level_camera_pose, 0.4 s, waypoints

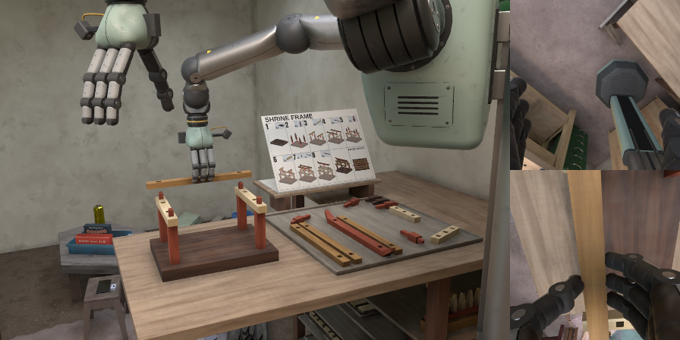R -168 342 1322, 0 100 -1, 34 -1 -94, 19, tips 0 -19 144, 23 17 146, 0 17 146, -23 17 146. L -182 74 712, 0 100 0, 46 0 89, 126, tips 0 76 145, 23 -74 147, 0 -74 147, -23 -74 147. Base. Camera 559, -1 24 97, 100 3 0
R458585581500600499534499406019t500500500i500500500m500500500r500500500 L455518428500600500546500589126t500500500i500500500m500500500r500500500 B500500500

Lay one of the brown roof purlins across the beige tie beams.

R459585581500600499534499406004t500518493i500489496m500490497r500489496
